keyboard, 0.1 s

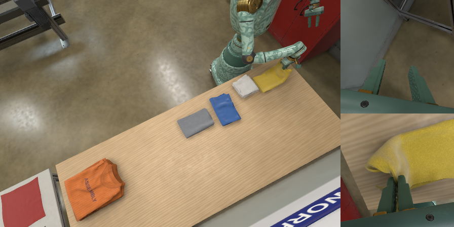R 725 1273 820, 7 100 1, -90 6 -43, 5. L 1007 1264 1184, 18 71 -68, -57 64 52, 40. Base. Camera 2189, -9 93 36, 100 9 0

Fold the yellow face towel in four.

R> a8 r3 s4 i1 l2 x1
